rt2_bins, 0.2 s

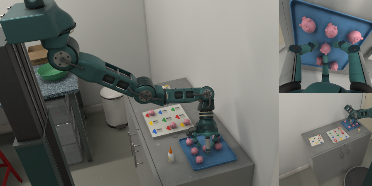R 591 -81 30, 0 0 -100, 22 98 0, 47, tips 0 -32 152, 28 16 153, -27 16 153. Base. Camera 251 -992 943, 7 84 -53, 98 -15 -11

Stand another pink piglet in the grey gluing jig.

0 128 128 128 128 128 128 177 128 129 128 127 127 128 129 127 128 128 128 128
